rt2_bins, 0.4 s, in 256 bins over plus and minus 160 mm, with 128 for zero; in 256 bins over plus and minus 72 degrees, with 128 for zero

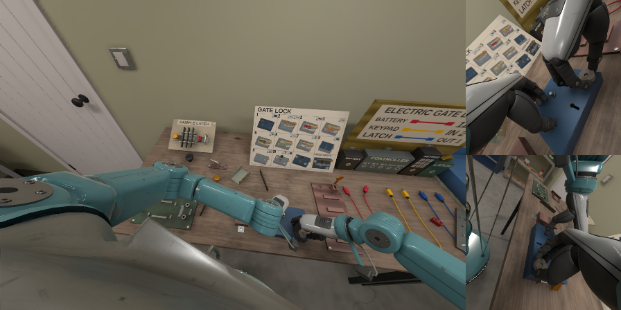R 342 -110 51, 0 1 -100, 11 99 1, 16, tips 9 30 123, 25 59 124, 5 64 125. L 363 -8 49, 0 -1 -100, -99 17 0, 38, tips 15 -21 124, 21 -74 125, 4 -73 125. Base. Camera 103 35 619, 60 30 -75, 45 -89 0

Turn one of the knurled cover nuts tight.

0 128 128 128 128 128 113 253 130 129 127 128 128 128 128 128 128 128 128 128 128 128 128 127 129 129 129 128 128 128 128 128 128 128 128 128
